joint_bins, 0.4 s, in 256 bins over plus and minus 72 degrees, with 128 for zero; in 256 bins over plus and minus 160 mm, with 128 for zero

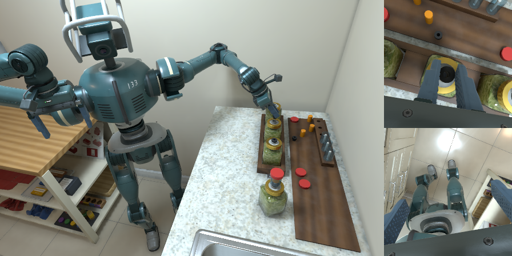R joints 143 41 -102 110 -44 99 -111, 321 -147 396, 0 0 -100, 0 -100 0, 110. L joints 89 123 -88 125 -121 76 68, 255 613 180, 26 50 -83, 88 -47 0, 21. Torso joints 487. Base. Camera 937 93 761, -77 16 -61, 29 95 -11

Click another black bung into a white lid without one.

128 128 128 128 128 128 128 255 128 128 127 128 127 127 129 24 128 128 128 128
